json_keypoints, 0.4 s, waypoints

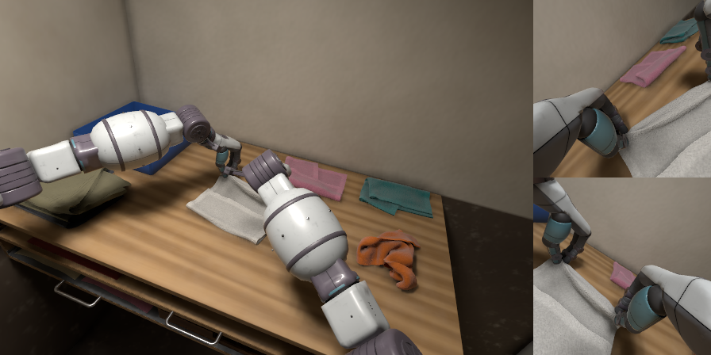R 838 -48 77, 20 -1 -98, 98 -4 20, 0, tips 22 45 154, 30 63 155, 6 59 153. L 922 152 52, 4 -1 -100, -95 32 -4, 0, tips 20 -46 153, 28 -68 154, 7 -64 154. Base. Camera 118 -246 683, 77 25 -58, 36 -93 9
{"right": {"points": [814.6, -46.9, 194.4, 828.7, -47.4, 74.8, 848.2, -48.3, 78.8], "thumb": [22.0, 45.0, 153.9], "index": [29.7, 63.0, 155.0], "middle": [5.5, 59.4, 153.4]}, "left": {"points": [916.7, 153.4, 171.6, 912.2, 155.4, 51.3, 931.1, 148.9, 52.2], "thumb": [20.1, -46.5, 152.5], "index": [28.0, -68.5, 153.6], "middle": [6.8, -63.9, 153.9]}, "base": [0.0, 0.0, 0.000]}

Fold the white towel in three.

{"right": {"points": [813.2, -47.6, 194.0, 826.3, -48.1, 74.3, 845.9, -49.1, 78.1], "thumb": [25.7, 83.1, 136.8], "index": [28.2, 36.7, 143.2], "middle": [6.4, 52.3, 148.0]}, "left": {"points": [891.8, 165.6, 189.4, 895.4, 165.4, 69.0, 914.7, 160.8, 71.3], "thumb": [26.0, -79.4, 138.0], "index": [28.7, -48.7, 145.0], "middle": [7.0, -52.8, 147.8]}, "base": [-0.2, 0.0, 0.000]}
